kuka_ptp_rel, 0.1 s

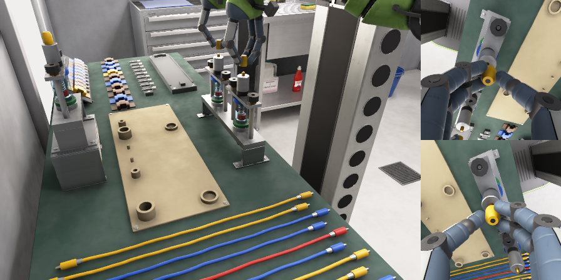R joints -50 -27 140 -36 -94 -123, 273 -90 253, 0 -1 -100, -96 27 0, 9, tips 0 -14 145, 12 12 147, -12 12 147. L joints -51 -24 139 -36 -94 -124, 280 77 256, 0 0 -100, 97 25 0, 8, tips 0 13 145, 12 -13 147, -12 -12 147. Torso joints 813. Base. Camera 605 718 478, -30 -79 -53, -93 36 -2

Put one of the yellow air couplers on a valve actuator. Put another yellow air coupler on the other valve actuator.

R: GRIP(0.0)
L: GRIP(0.0)
